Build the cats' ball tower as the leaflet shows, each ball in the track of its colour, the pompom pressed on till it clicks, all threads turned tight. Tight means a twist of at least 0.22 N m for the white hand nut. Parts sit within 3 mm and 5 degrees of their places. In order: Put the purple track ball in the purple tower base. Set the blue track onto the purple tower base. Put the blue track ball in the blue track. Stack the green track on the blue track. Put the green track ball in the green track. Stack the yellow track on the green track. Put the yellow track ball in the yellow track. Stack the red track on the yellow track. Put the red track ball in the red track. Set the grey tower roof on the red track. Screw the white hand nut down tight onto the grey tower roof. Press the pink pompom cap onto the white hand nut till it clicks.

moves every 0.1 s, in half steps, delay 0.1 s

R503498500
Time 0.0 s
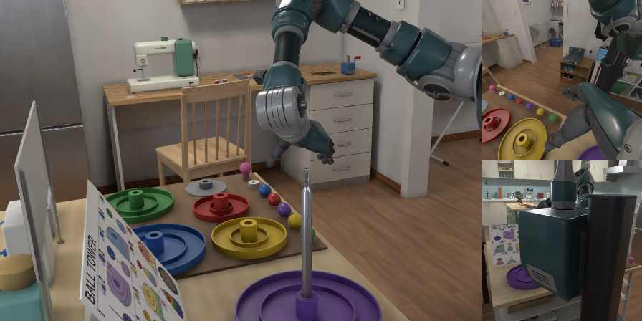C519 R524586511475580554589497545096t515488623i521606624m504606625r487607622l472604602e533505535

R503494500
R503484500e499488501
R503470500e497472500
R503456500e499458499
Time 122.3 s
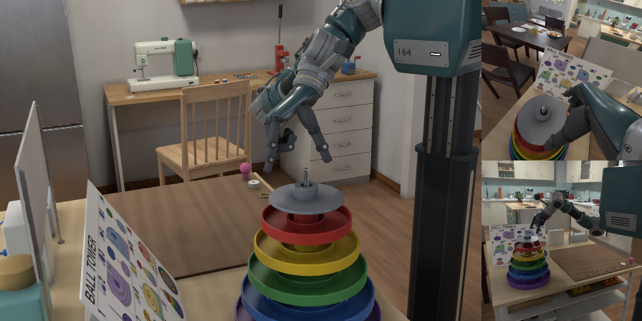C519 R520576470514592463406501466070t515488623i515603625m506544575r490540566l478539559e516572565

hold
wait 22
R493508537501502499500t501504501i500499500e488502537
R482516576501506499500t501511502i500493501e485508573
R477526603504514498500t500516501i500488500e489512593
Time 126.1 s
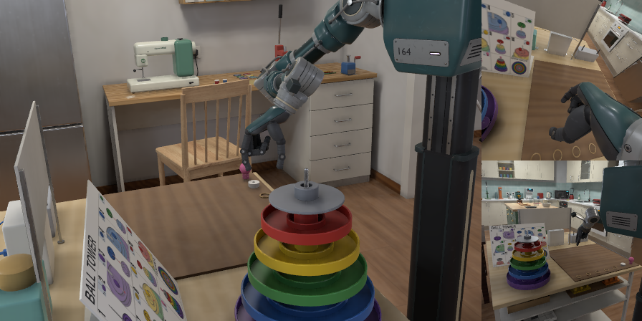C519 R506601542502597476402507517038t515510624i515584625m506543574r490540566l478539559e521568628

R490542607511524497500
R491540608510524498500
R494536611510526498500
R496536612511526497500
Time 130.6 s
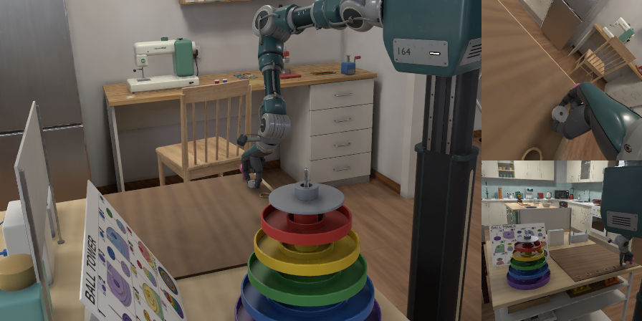C519 R500644630499600500446499584016t515524624i516568625m506543566r490541558l479540553e521530654

Rm500501498r500501499l500501499
hold
R504482487500498500500
R505456464500494500500r499501499l500501500
R505438437500484500500
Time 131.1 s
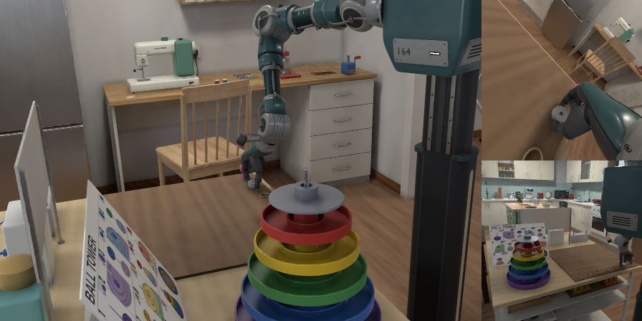C519 R500642629499600500445499583017t515524624i516568625m506544563r490542557l478541551e520527653

R506436419500472500500
R507442412499464501500
R507448409499460501500
R508454410499460501500
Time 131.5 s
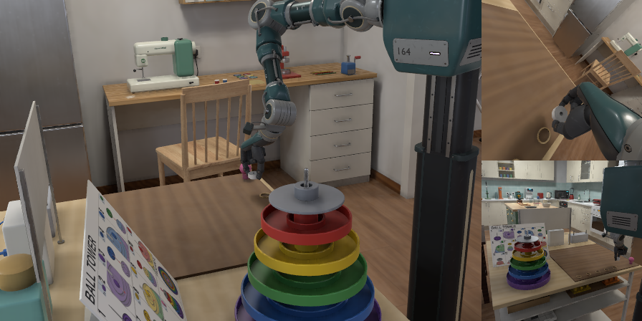C519 R501630612500600500429500571017t515524624i516568625m506544563r490542556l478542551e519525652

R507456409499460501500
R507458409499460501500
R507458406500458503500
R508458405500458503500
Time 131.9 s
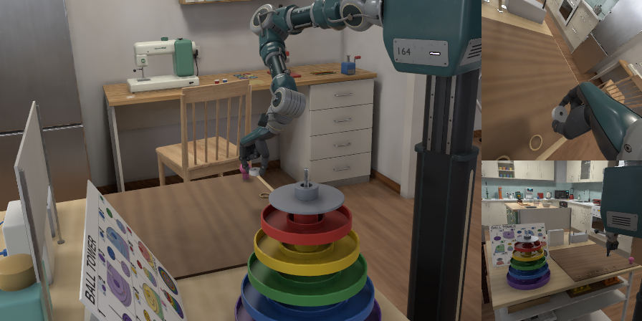C519 R502621594500600500412500548017t515524624i516568625m506544563r490542556l478542551e521534652

R510460406499460501500
R508460408499460501500
R510460406499460501500
R510460406499460501500
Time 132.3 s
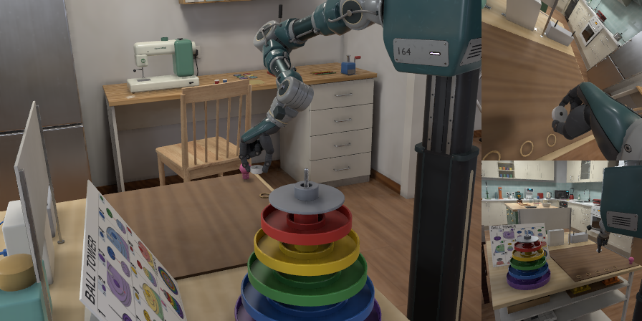C519 R503614577500600500403500525017t515524624i516568625m506544563r490542556l478542551e522543650

R510460406499458501500
R511460407500458503500
R514460407500460503500
R515456409499460501500
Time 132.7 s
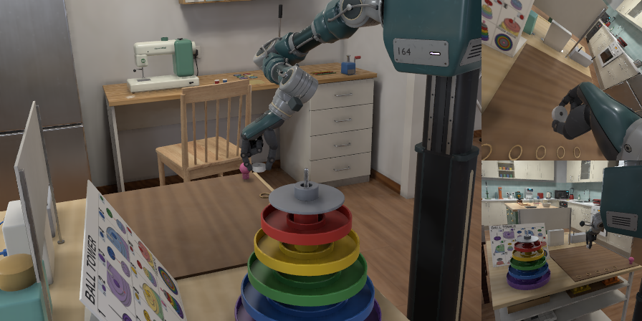C519 R504607558500600500400500496017t515524624i516568625m506544563r490542556l478542551e521555641

R516454411500460500500
R519452414500460500500
R520452413499460501500
R521450414499460501500e471510431
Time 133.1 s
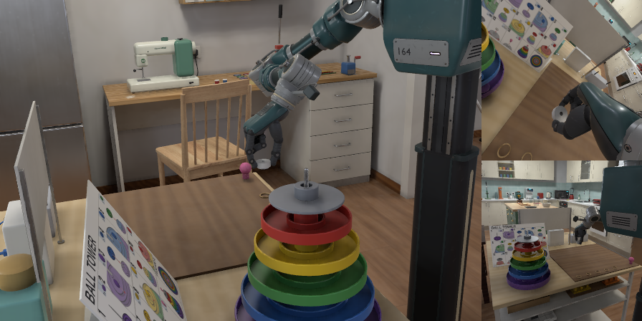C519 R507597537500600500406500465017t515524624i516568625m506544563r490542556l478542551e515565624

R521450414499460501500
R520450415499460501500
R521450414499460501500
R521450414500460500500
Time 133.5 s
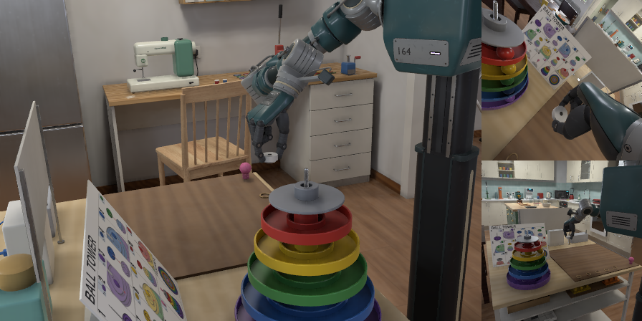C519 R510588522500600500418500443017t515524624i516568625m506544563r490542556l478542551e511566611

R521452414500458500500
R521454414499458501500t503522493m500501500r500501500
R523456413499460501500
R523458410499460501500
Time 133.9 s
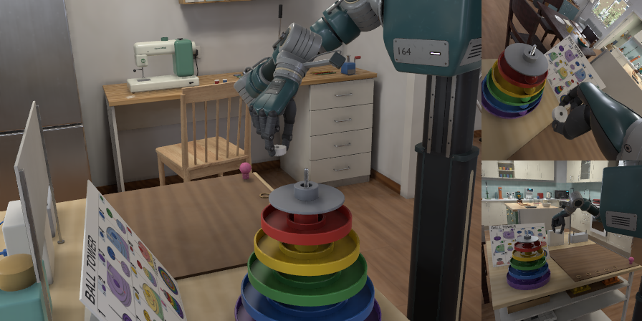C519 R514579504500600500438500422017t515524624i516568625m506545563r490542556l478542551e507565594

R523462410500460500500
R523466410499460501500
R522470407499462501500
R522476407499466501500
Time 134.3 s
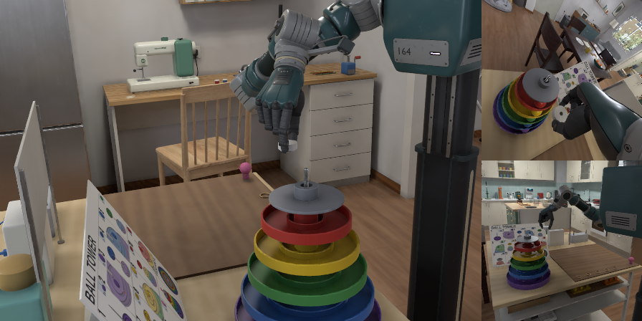C519 R518570483500600500466500406017t516525624i516568625m506545563r490543556l478542551e505560572

R521482408499472501500
R519494420499480501500
R515504433500488500500
R511508456500494500500
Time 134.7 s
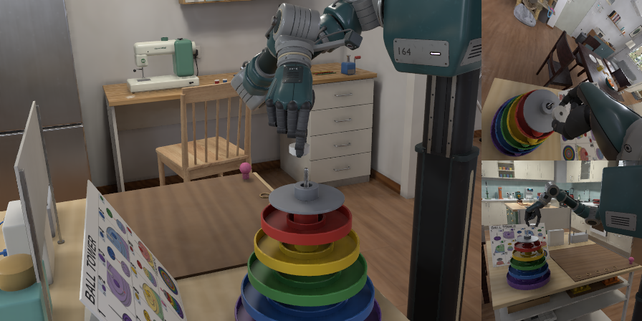C519 R521568466500600500483500402017t516525624i516568625m506545563r490543556l478542551e507556561

R506506478
R504500496497500500500
hold
hold
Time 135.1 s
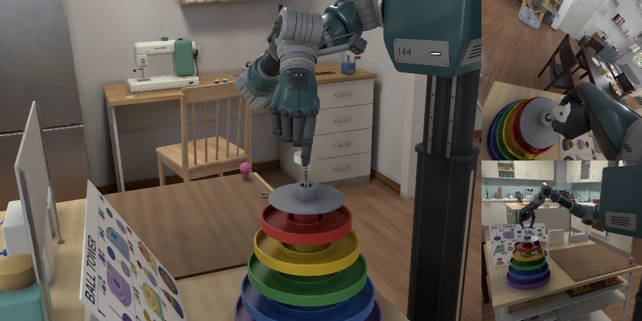C519 R522569460500600500485500401017t516525624i516568625m506545563r490543556l478542551e509556556

R503500500
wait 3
R504502501
R506506500503500500500
R506508500
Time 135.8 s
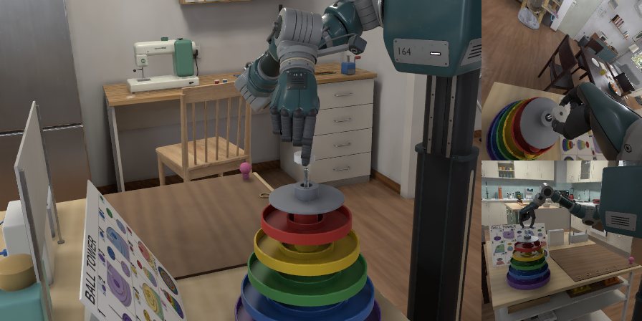C519 R522569461500600500485500401017t516525624i516568625m506545563r490543556l478542551e509556556

R507508498504500498500
R506508500t501522494
R506510500
R503510500
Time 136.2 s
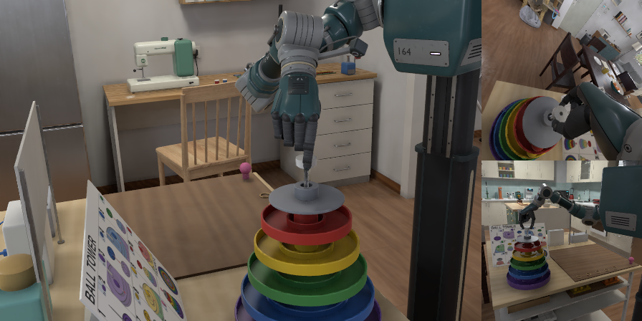C519 R523571460501600502485502401017t516525624i516568625m506545563r490543556l478542551e509556556

R503512500
hold
R504506501
hold
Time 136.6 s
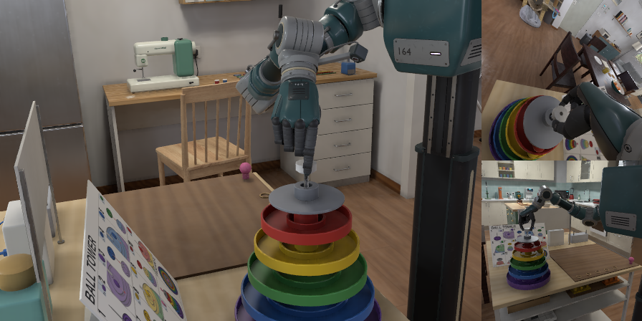C519 R523573460501600502485502401017t515525624i516568625m506545563r490543556l478542551e510557556

hold
hold
R503500500
R501504501
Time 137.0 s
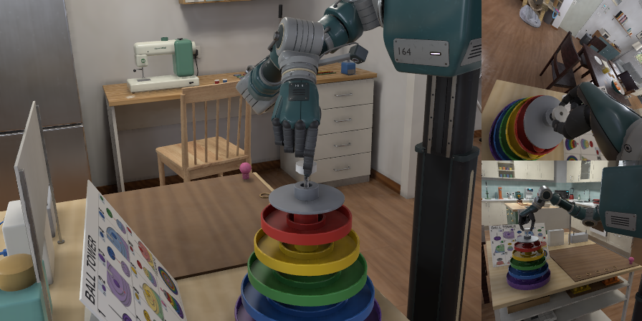C519 R523573460501600502485502401017t515525624i515568625m506545563r490543556l478542551e510558556

R503508500
R504510501
R504510501
R504510501
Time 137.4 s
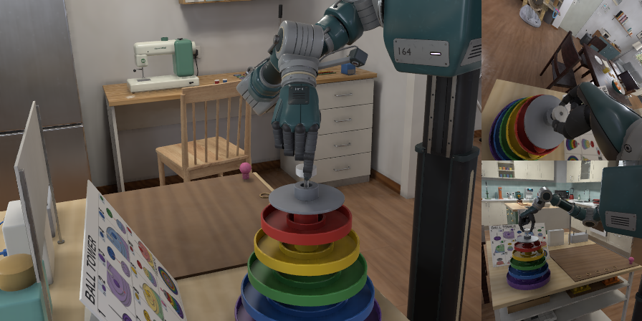C519 R523575460501600502485502401017t515525624i515568625m506545563r490543556l478542551e510559557

R503510500
R501510501
R503510503
R504510501
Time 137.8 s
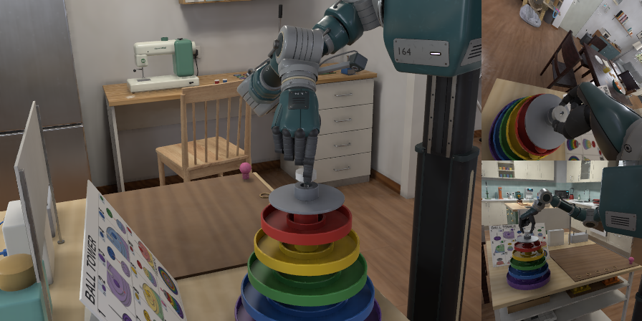C519 R523577461501600502485502401017t515525624i515569625m506545563r490543556l478542551e510560558

R504508501
hold
R504504501500500500500
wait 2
Rt501505499i501495499m500500501r500500501l500500501
Rt500496500i500504500m500500502r500499502l500499502
Rt498495500i502504500m500500503
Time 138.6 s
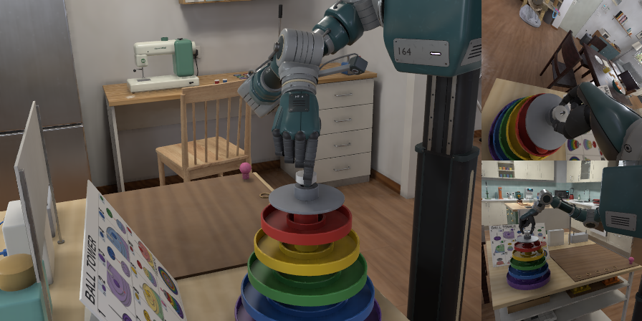C519 R523578461501600502485502401017t515525624i515570625m506545563r490543557l478542552e511560558

R503502500t492497500i508502500r500499502l501499502
Rt485503500i514496500m500500502r500500502
Rt482508500i516492500m500500502r500500502l501500502
Rt488510500i511491500
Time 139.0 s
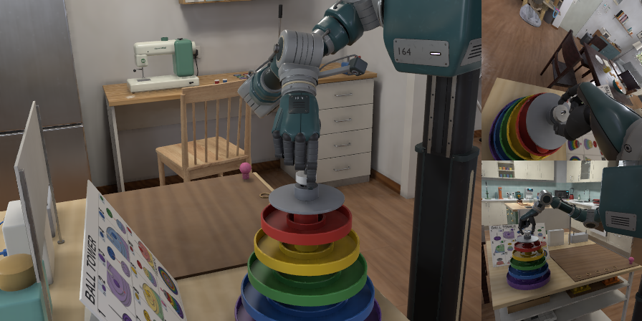C519 R523579461501600502485502401022t507522624i523572626m506545566r490542559l478540554e511560558

Rt497510500i503491499m500500502r500500501
Rt506512500i496489498r500500501l500500501
Rt510512499i493488497
Rt511508500i494492498r500500501
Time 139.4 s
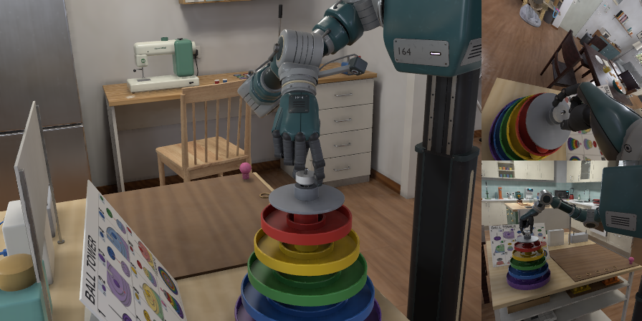C519 R523579461501600502485502401007t496531624i532561625m506545568r490542561l479540555e511560558

Rt511507499i494493498
Rt511507499i493494498m500500501
Rt513508498i493494497
Rt513509498i492494497
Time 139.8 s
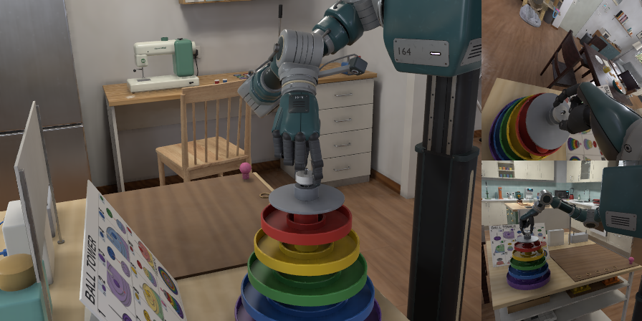C519 R523579461501600502485502401010t500528624i529563626m506545569r490542562l478540556e511560558

Rt514510497i492493497
Rt514511497i492492497
Rt512512497i492491497
Rt510513497r500500501
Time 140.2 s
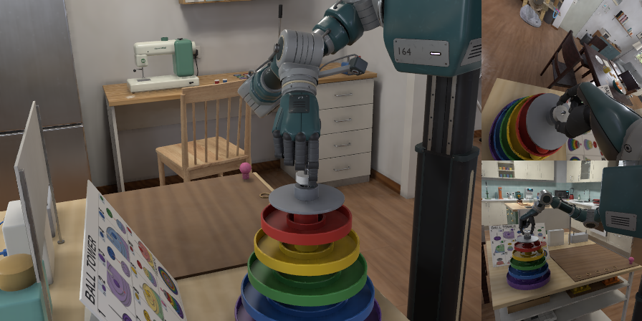C519 R523579460501600502485502401017t511525625i520568626m506545569r490542562l478540556e511560558

Rt504500499i497501500
Rt502497499i499504500l500500501
Rt499496499i499504500
Rt494497500i505502500
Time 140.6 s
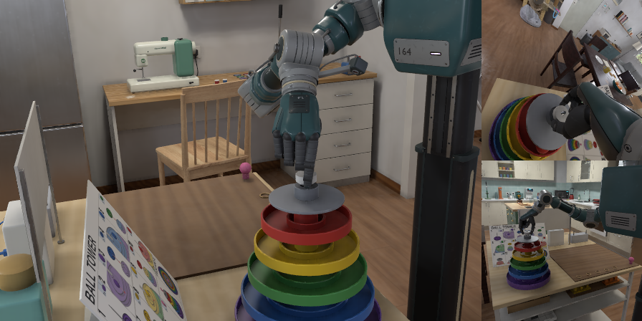C519 R523579461501600502485502401020t517523624i515572625m506545569r490542562l478540556e511560558

Rt486501500i512499500
Rt481507500i518494500l501500500
Rt483510500i516491500
Rt492510500i507490499
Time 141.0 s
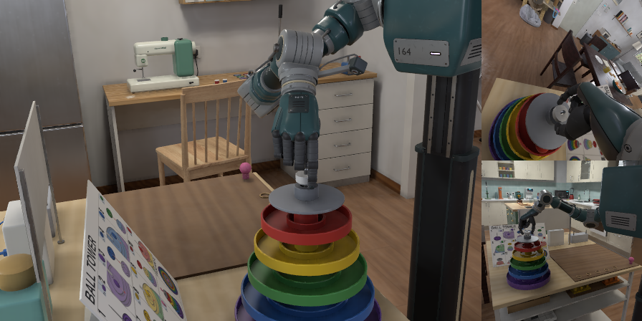C519 R523578461501600502485502401018t501524624i529570626m506545569r490542563l478540557e511560558

Rt502511500i498489499
Rt509512499i493488497
Rt511509500i494492498
Rt511507500i494493498
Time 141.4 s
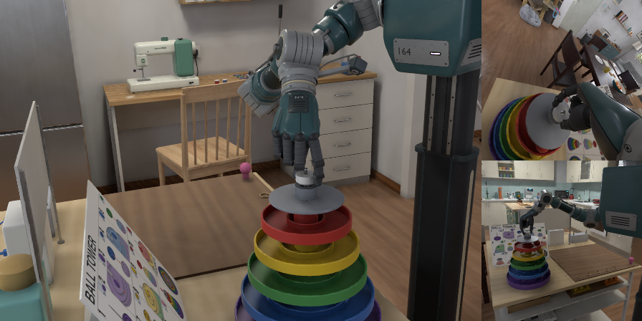C519 R523579461501600502485502401006t497532624i532561625m506545569r490542563l479540557e511560558

Rt511507500
R503500500t512507498i493494497
Rt513508498i492494497
Rt514508498i491494497
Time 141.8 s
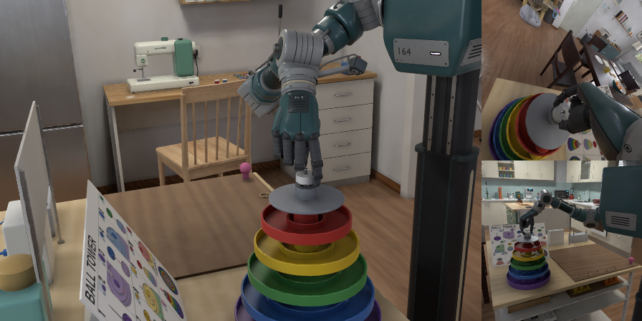C519 R523578461501600502485502401009t500529625i529563626m506545569r490542563l479540557e511560558

Rt514510497i491492497
Rt513511497i492491497
Rt511512496i494489497
Rt506501500i496500500
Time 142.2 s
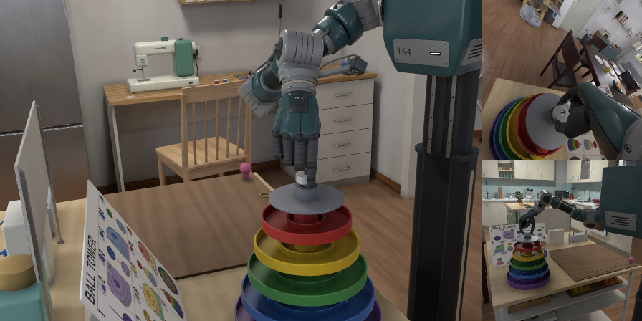C519 R523579460501600502485502401017t512525625i517569626m506545569r490542563l479540557e511560558

Rt503498500i498502500
Rt501496500i499504500
Rt497497499i502503499
Rt489499500i509500500
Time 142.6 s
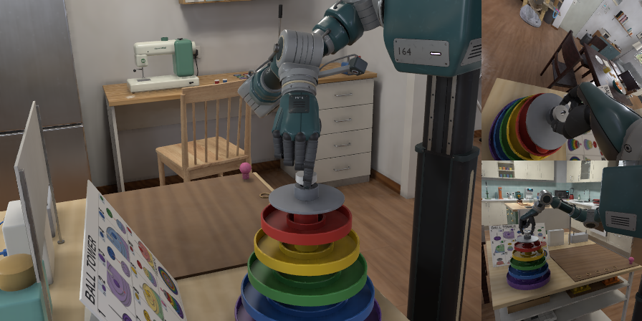C519 R523579461501600502485502401021t517522624i514573626m506545569r490542563l479540557e511560558

Rt483504500i516495500
Rt481509500i517491500
Rt489510500i511491500
Rt499511500i502490499
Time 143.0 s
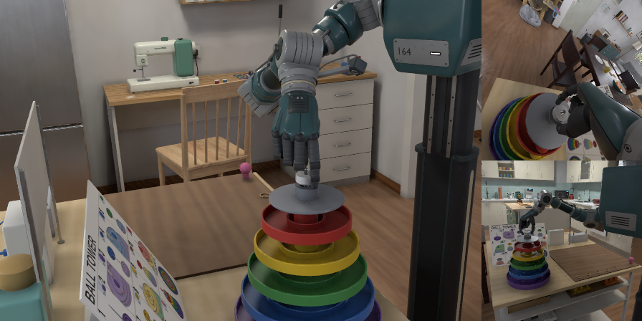C519 R523579461501600502485502401018t500524625i530569626m506545569r490542563l479540557e511560558

Rt507512499i495489498
Rt510512499i493488497
Rt511508500i494492498
Rt511507500i494493498
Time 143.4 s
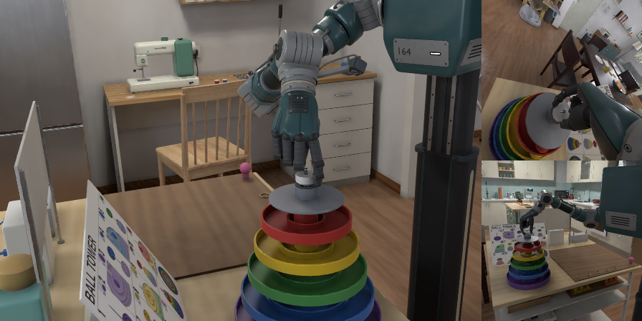C519 R523579461501600502485502401006t497532624i532561625m506545569r490542563l479540557e511560558

Rt512506499i493493497
Rt513507498i492494497
Rt514508498i491493497
Rt514509497i490493497
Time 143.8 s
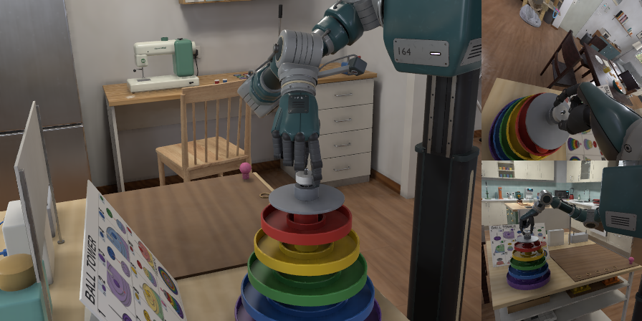C519 R523579461502600502485502401011t501528624i529564626m506545569r490542563l479540557e511560558

Rt513511497i491491497
Rt512512497i493489497
hold
Rt504499499i498501500
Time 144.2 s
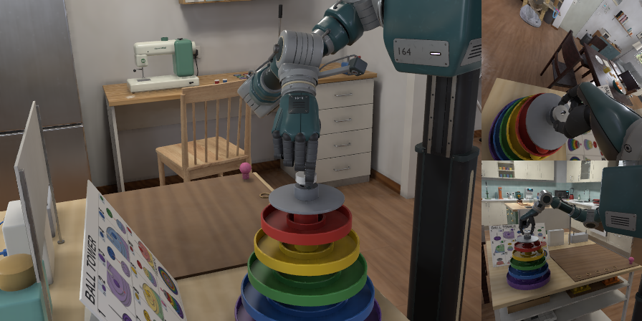C519 R523579460501600502485502401017t514525625i516570626m506545569r490542563l479540557e511560558

Rt501496499i499504500
Rt499496499
Rt493498500i506501500
Rt485502500i514497499
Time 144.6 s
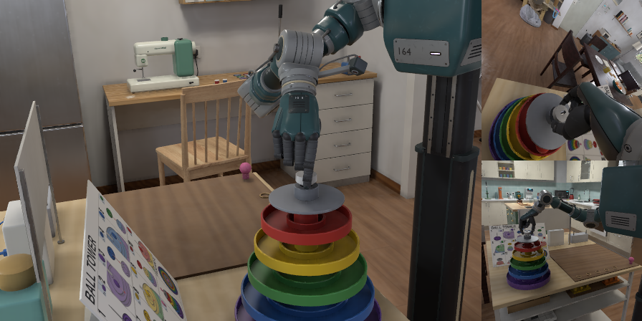C519 R523579461501600502485502401022t516522624i514573626m506545569r490542563l479540557e511560558

Rt481507500i518493499
Rt485510500i514491500
Rt494510500i505491500
Rt504512500i497489499
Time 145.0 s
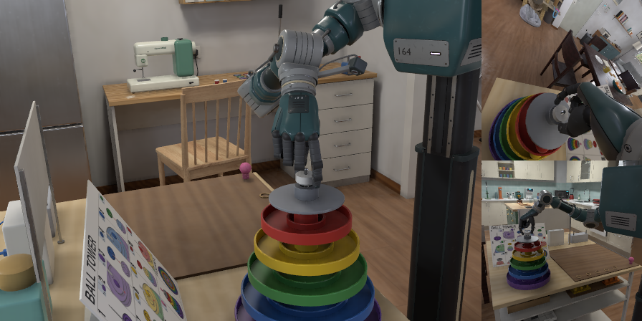C519 R523579461501600502485502401015t497526624i532567625m506545569r490542563l479540557e511560558

Rt509512499i493488497
Rt511508500i494492498
hold
Rt511507499i493493497
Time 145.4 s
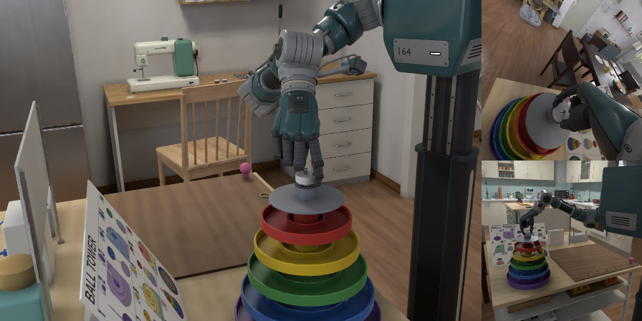C519 R523579461501600502485502401007t498532624i531562626m506545569r490542563l479540557e511560558

Rt512507499i492493497
Rt513507498i491493497
Rt514508498i491492497
Rt514510497i492491497
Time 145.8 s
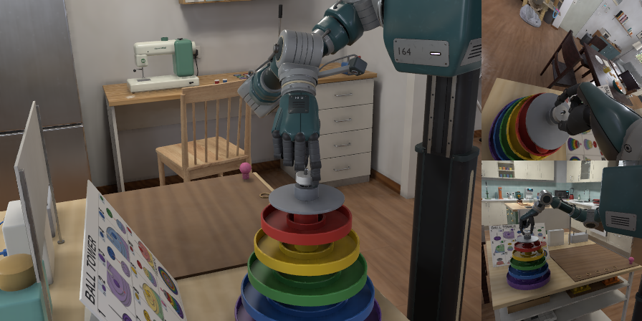C519 R523579461501600502485502401012t502528624i526566626m506545569r490542563l479540557e511560558

Rt513511497i493490497
Rt511512497
Rt505500499i496500499
Rt503497499i498503499
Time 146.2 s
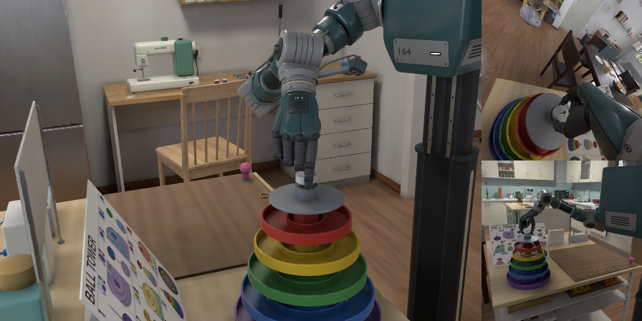C519 R523579460501600502485502401017t514525625i516570626m506545569r490542563l479540557e511560558

R504498501500500500500t501496499i499503499
Rt496497500i503502500
R503500500t488500500i511499500
Rt482506500i517494500
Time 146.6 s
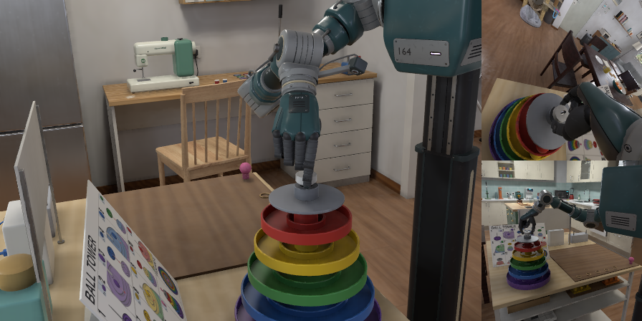C519 R523578461502600502485502401023t516521624i515573625m506545569r490542563l479540557e511560558

Rt482509500i517491500
Rt490510500i509491500
Rt500511500i500490499
Rt508512500i494488498
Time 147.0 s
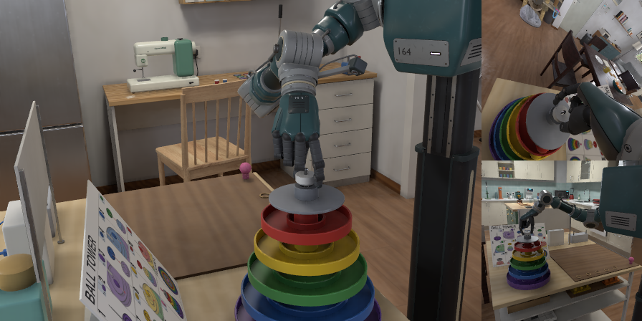C519 R523579461502600502485502401012t495528624i534566625m506545569r490542563l479540557e511560558

Rt510512499i493489497
Rt511508500i494492498
Rt512507499i494493497
Rt513506499i493494497
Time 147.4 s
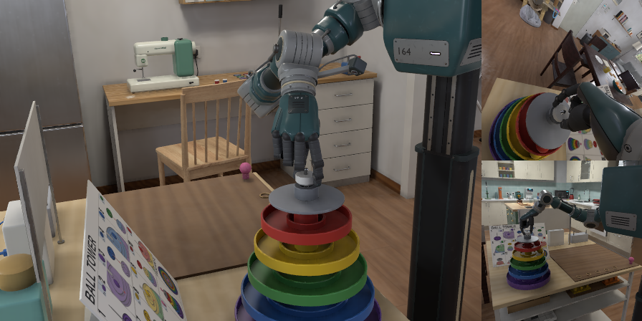C519 R523579461502600502485502401007t498531624i531562625m506545569r490542563l479540557e511560558

Rt513507498i492494497
Rt514508498i491493497
Rt514509497i491492497
Rt514510497i492491497
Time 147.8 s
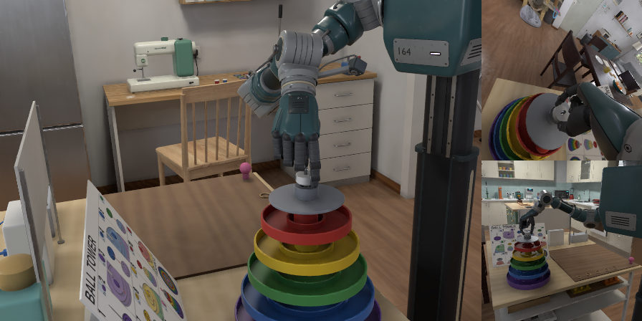C519 R523579461502600502485502401013t504527624i525566625m506545569r490542563l479540557e511560558

Rt512512497i494489497
Rt510513497
Rt504499500i498501500
Rt502496500i499504500
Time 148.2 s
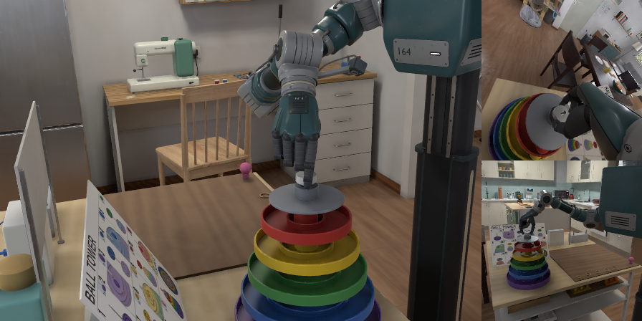C519 R523579460502600502486502401017t516525624i515570625m506545569r490542563l479540557e511560558

Rt498496500i501503500
Rt491498500i508501500
Rt484503500i515496500
Rt481508500i518492500
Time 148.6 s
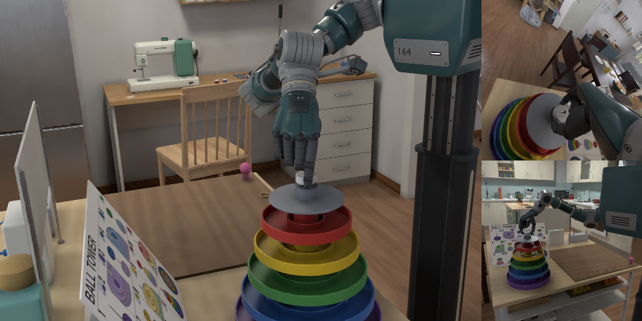C519 R523579461502600502485502401023t511521624i519573626m506545569r490542563l479540557e511560558

Rt486510499i512491499
Rt496511499i503490499
Rt506512499i496489498
Rt510512499i493488497
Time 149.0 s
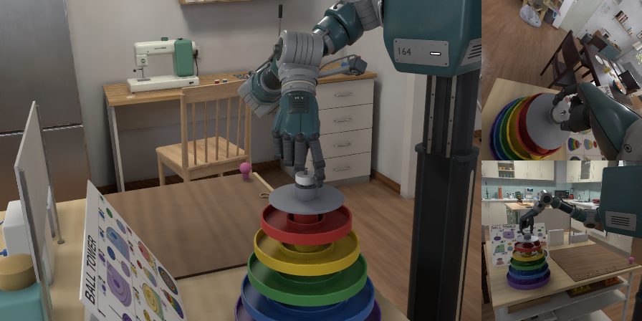C519 R523579461502600502485502401008t495531624i533562625m506545569r490542563l479540557e511560558

Rt511508500i494492498
Rt511507500i494493498
Rt512506500i493493498
Rt513507498i493494497
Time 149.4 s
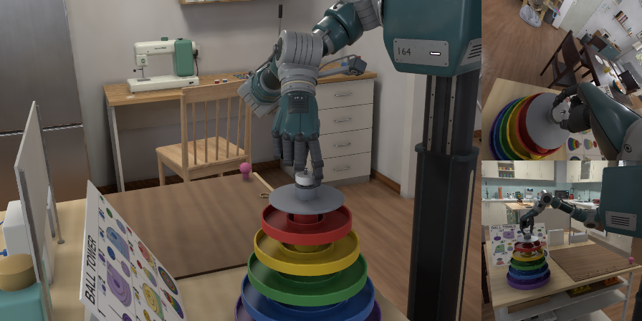C519 R523579461502600502485502401008t499531624i530562625m506545569r490542563l479540557e511560558

Rt514508498i492494497
Rt514509497i491493497
Rt514510497i491491497
Rt513511497i493490497
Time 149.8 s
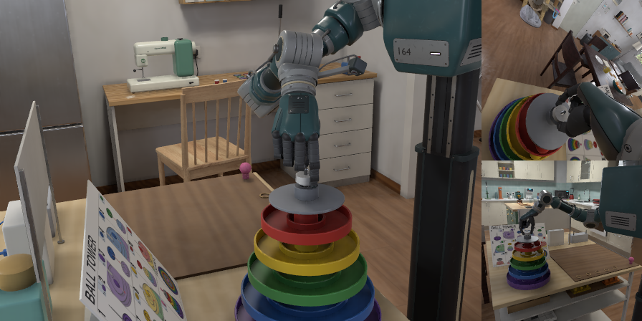C519 R523579461502600502485502401015t506526624i524567626m506545569r490542563l479540557e511560558

Rt511512497
Rt505500500i497501500
Rt503497500i498503500
Rt501496500i499503500
